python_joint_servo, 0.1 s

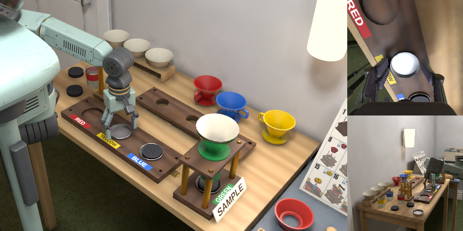R joints -70 108 81 144 73 80 36, 506 -25 41, 0 0 -100, 94 -34 0, 81. Torso joints 602. Base. Camera -180 -765 906, 62 48 -62, 65 -76 6
arm.servo_j([-1.227, 1.881, 1.420, 2.518, 1.267, 1.403, 0.631])
arm.gripper.move(0.081)
torso.move(0.602)
base.move(0.000, 0.000, 0.000)

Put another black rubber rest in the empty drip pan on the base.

arm.servo_j([-1.253, 1.889, 1.359, 2.510, 1.214, 1.432, 0.662])
